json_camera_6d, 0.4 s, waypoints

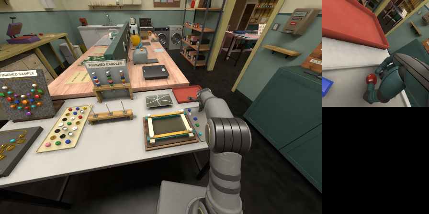R 281 17 747, 0 74 68, 64 -52 57, 15, tips 14 20 91, 14 59 91, 6 36 62. Base. Head 8 42. Camera 528, 0 -74 -68
{"arm": {"position": [0.281, 0.017, 0.747], "rotation": [-0.769, -0.433, 0.470, 0.639, -0.520, 0.567], "gripper": 0.015, "thumb": [0.014, 0.020, 0.091], "index": [0.014, 0.059, 0.091], "middle": [0.006, 0.036, 0.062]}, "base": [0.000, 0.000, 0.000], "head": [0.140, 0.731]}

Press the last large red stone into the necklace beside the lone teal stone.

{"arm": {"position": [0.281, 0.019, 0.749], "rotation": [-0.770, -0.433, 0.469, 0.639, -0.520, 0.567], "gripper": 0.010, "thumb": [0.014, 0.020, 0.091], "index": [0.015, 0.051, 0.091], "middle": [0.006, 0.036, 0.062]}, "base": [0.000, 0.000, 0.000], "head": [0.140, 0.731]}
